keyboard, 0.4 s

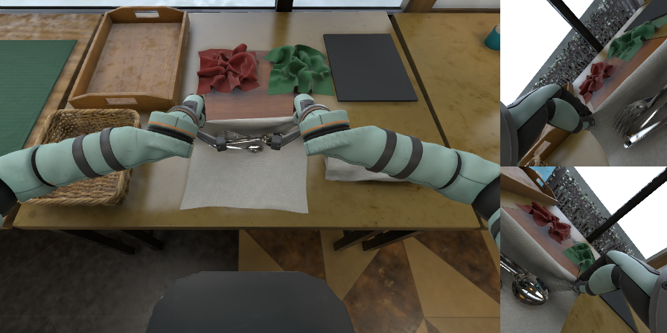R 112 472 375, 1 96 29, 0 -29 96, 0, tips 12 33 105, 15 40 104, 4 41 105. L -117 472 373, 0 96 29, 0 29 -96, 0, tips 12 -31 104, 17 -40 105, 4 -39 105. Base. Head 0 52. Camera 542, 0 89 46, 100 0 0

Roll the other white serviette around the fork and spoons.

R> r1 s4 i1 L> r2 s5 i1
